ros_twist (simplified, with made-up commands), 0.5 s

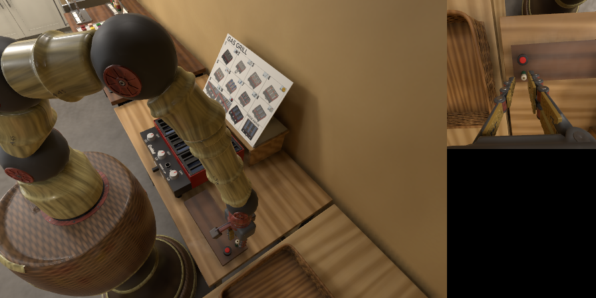R 318 -375 99, 0 0 -100, 24 97 0, 28. Base. Camera 79 -542 946, 45 43 -78, 69 -72 0

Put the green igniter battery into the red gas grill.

twist: {linear: {x: 0.009, y: 0.007, z: -0.008}, angular: {x: 0.00, y: 0.00, z: -0.02}}
gripper: {position: 0.028}
cmd_vel: {linear: {x: 0.000, y: 0.000}, angular: {z: 0.000}}
